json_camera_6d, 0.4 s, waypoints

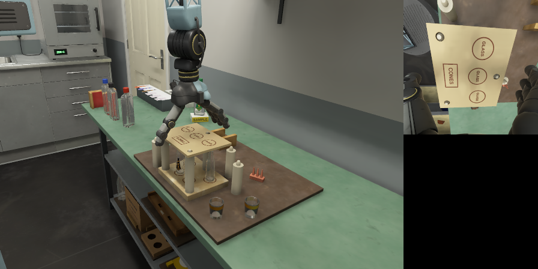R -31 -4 912, 4 90 44, 83 -28 49, 152, tips 0 -114 161, 30 114 162, 0 114 162, -30 114 162. Base. Camera 550, 2 -92 -40
{"arm": {"position": [-0.031, -0.004, 0.912], "rotation": [-0.562, -0.345, 0.752, 0.826, -0.277, 0.491], "gripper": 0.152, "thumb": [0.000, -0.114, 0.161], "index": [0.030, 0.114, 0.162], "middle": [0.000, 0.114, 0.162], "ring": [-0.030, 0.114, 0.162]}, "base": [0.000, 0.000, 0.000]}

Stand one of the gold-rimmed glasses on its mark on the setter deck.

{"arm": {"position": [-0.030, -0.031, 0.900], "rotation": [-0.554, -0.348, 0.756, 0.832, -0.273, 0.484], "gripper": 0.152, "thumb": [0.000, -0.104, 0.169], "index": [0.030, 0.103, 0.170], "middle": [0.000, 0.103, 0.171], "ring": [-0.030, 0.102, 0.171]}, "base": [0.000, 0.000, 0.000]}
